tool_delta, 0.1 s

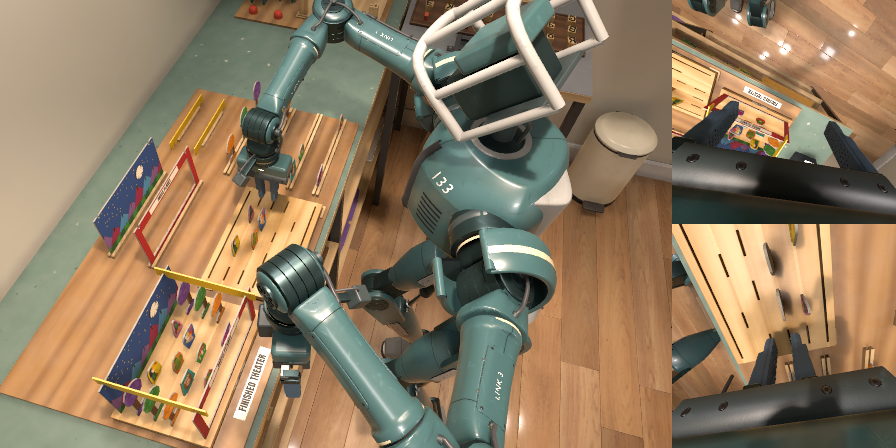R -123 935 753, 0 100 0, -96 0 26, 19. L -33 718 290, 0 100 0, -1 0 -100, 110. Base. Camera 1046, 3 81 58, 100 -4 0

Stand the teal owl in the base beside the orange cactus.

R451495501500500500500 L500500500 B500500500
